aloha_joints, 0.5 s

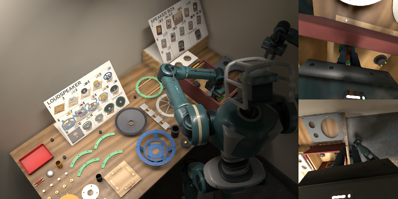R joints 129 56 -104 104 -65 103 95, 407 -273 312, 0 -1 -100, -73 -69 1, 22. L joints 93 15 -105 105 89 -75 36, 372 -2 59, 0 0 -100, 81 58 0, 12. Torso joints 379. Base. Camera -573 504 1430, 58 -8 -81, -14 -99 0
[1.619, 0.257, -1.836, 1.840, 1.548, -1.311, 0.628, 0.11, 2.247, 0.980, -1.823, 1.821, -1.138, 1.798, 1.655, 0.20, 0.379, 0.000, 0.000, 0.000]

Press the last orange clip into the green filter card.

[1.569, 0.258, -1.868, 1.831, 1.480, -1.262, 0.637, 0.00, 2.244, 0.979, -1.824, 1.818, -1.140, 1.797, 1.652, 0.20, 0.379, 0.000, 0.000, 0.000]
